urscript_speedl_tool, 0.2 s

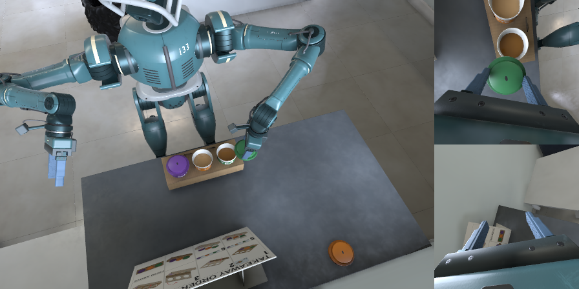R -461 749 320, -12 58 -81, -65 57 51, 80. L 103 925 517, -19 98 2, 12 0 99, 71. Base. Camera 1080, 0 87 50, 100 0 0

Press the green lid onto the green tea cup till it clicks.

speedl(in_tool([0.000, 0.000, 0.000, 0.00, 0.00, 0.00]), a=5) # right
rq_move(69) # right
speedl(in_tool([0.100, 0.015, 0.015, 0.00, 0.00, 0.00]), a=5) # left
rq_move(93) # left
set_base([0.000, 0.000, 0.00])
